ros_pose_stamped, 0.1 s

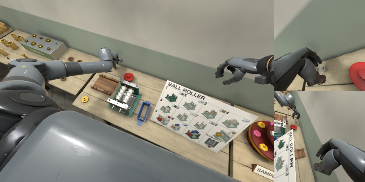R 521 -215 1149, 1 -1 -100, 78 62 0, 21, tips 17 28 123, 25 66 125, 6 65 125, -13 40 67. L 615 399 896, 1 1 -100, -94 -34 -1, 40, tips 16 -19 124, 26 -75 125, 6 -75 125, -13 -40 67. Base. Head 22 60. Camera 112 25 1548, 46 18 -87, 37 -93 0
right_pose: {position: {x: 0.5214, y: -0.2152, z: 1.1490}, orientation: {x: 0.433, y: 0.901, z: -0.004, w: 0.005}}
right_gripper: {position: 0.0212}
right_thumb: {thumb_x: 0.0171, thumb_y: 0.0281, thumb_z: 0.1232}
right_index: {index_x: 0.0253, index_y: 0.0663, index_z: 0.1248}
right_middle: {middle_x: 0.0056, middle_y: 0.0654, middle_z: 0.1247}
right_ring: {ring_x: -0.0131, ring_y: 0.0403, ring_z: 0.0667}
left_pose: {position: {x: 0.6150, y: 0.3995, z: 0.8957}, orientation: {x: -0.817, y: 0.576, z: 0.001, w: 0.007}}
left_gripper: {position: 0.0399}
left_thumb: {thumb_x: 0.0165, thumb_y: -0.0185, thumb_z: 0.1238}
left_index: {index_x: 0.0261, index_y: -0.0750, index_z: 0.1248}
left_middle: {middle_x: 0.0056, middle_y: -0.0749, middle_z: 0.1250}
left_ring: {ring_x: -0.0131, ring_y: -0.0402, ring_z: 0.0666}
base: {forward: 0.0000, left: 0.0000, turn_left: 0.000}
head: {pan: 0.379, tilt: 1.051}

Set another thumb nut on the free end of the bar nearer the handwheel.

right_pose: {position: {x: 0.5216, y: -0.2153, z: 1.1488}, orientation: {x: 0.433, y: 0.901, z: -0.004, w: 0.004}}
right_gripper: {position: 0.0214}
right_thumb: {thumb_x: 0.0172, thumb_y: 0.0281, thumb_z: 0.1232}
right_index: {index_x: 0.0251, index_y: 0.0664, index_z: 0.1248}
right_middle: {middle_x: 0.0056, middle_y: 0.0655, middle_z: 0.1247}
right_ring: {ring_x: -0.0132, ring_y: 0.0404, ring_z: 0.0663}
left_pose: {position: {x: 0.6301, y: 0.4130, z: 0.8885}, orientation: {x: -0.860, y: 0.510, z: 0.002, w: 0.007}}
left_gripper: {position: 0.0411}
left_thumb: {thumb_x: 0.0166, thumb_y: -0.0177, thumb_z: 0.1238}
left_index: {index_x: 0.0261, index_y: -0.0757, index_z: 0.1248}
left_middle: {middle_x: 0.0056, middle_y: -0.0750, middle_z: 0.1250}
left_ring: {ring_x: -0.0133, ring_y: -0.0402, ring_z: 0.0667}
